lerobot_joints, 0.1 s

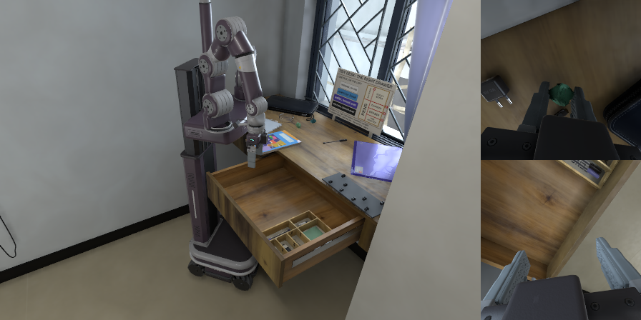R joints 24 -6 32 134 0 20 -24, 254 -274 1066, 1 -1 -100, 0 -100 1, 94. L joints 106 60 26 47 0 47 4, -83 693 919, 0 0 -100, 94 35 0, 32. Torso joints 822. Base. Camera 534 -1246 1696, -28 80 -54, 94 33 -1
{"right_j1.pos": 24.2, "right_j2.pos": -5.6, "right_j3.pos": 31.8, "right_j4.pos": 133.6, "right_j5.pos": -0.1, "right_j6.pos": 19.6, "right_j7.pos": -24.2, "right_grip.pos": 100, "left_j1.pos": 105.9, "left_j2.pos": 59.9, "left_j3.pos": 26.0, "left_j4.pos": 46.6, "left_j5.pos": 0.0, "left_j6.pos": 47.1, "left_j7.pos": 4.5, "left_grip.pos": 35, "t1.pos": 822.5, "forward.pos": 0.0, "left.pos": 0.0, "turn_left.pos": 0.0}

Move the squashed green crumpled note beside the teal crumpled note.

{"right_j1.pos": 24.3, "right_j2.pos": -5.5, "right_j3.pos": 31.8, "right_j4.pos": 133.5, "right_j5.pos": 0.0, "right_j6.pos": 19.6, "right_j7.pos": -24.3, "right_grip.pos": 100, "left_j1.pos": 103.5, "left_j2.pos": 50.9, "left_j3.pos": 29.2, "left_j4.pos": 53.4, "left_j5.pos": 0.2, "left_j6.pos": 46.8, "left_j7.pos": 3.7, "left_grip.pos": 25, "t1.pos": 822.4, "forward.pos": 0.0, "left.pos": 0.0, "turn_left.pos": 0.0}
